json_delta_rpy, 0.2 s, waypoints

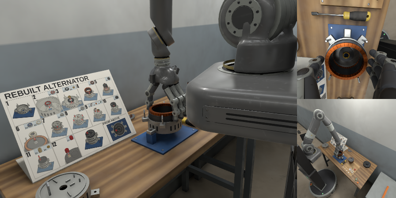R 383 -219 111, 0 0 -100, -97 26 0, 135, tips 0 -81 176, 30 77 178, 0 78 178, -30 77 179. Base. Camera 21 530 433, 47 -82 -31, -88 -48 -7

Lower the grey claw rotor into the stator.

{"arm": {"position": {"x": -0.9, "y": -0.2, "z": 2.9}, "grip": 0.88, "thumb": {"thumb_x": 0.0, "thumb_y": 0.2, "thumb_z": 0.0}, "index": {"index_x": 0.0, "index_y": 0.8, "index_z": -0.5}, "middle": {"middle_x": 0.0, "middle_y": -0.2, "middle_z": 0.0}, "ring": {"ring_x": 0.0, "ring_y": 0.5, "ring_z": -0.1}}}
